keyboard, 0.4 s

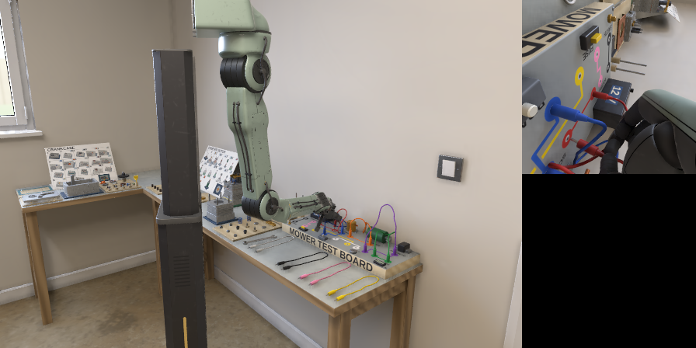R 342 578 1580, 78 49 39, -44 0 90, 0, tips 23 48 129, 25 62 131, 8 54 75, -13 52 67. Base. Camera 671, 0 23 97, 100 0 0

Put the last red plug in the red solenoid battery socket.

> d1 f1 w1 thumb 0 0 -1 index 0 0 -1
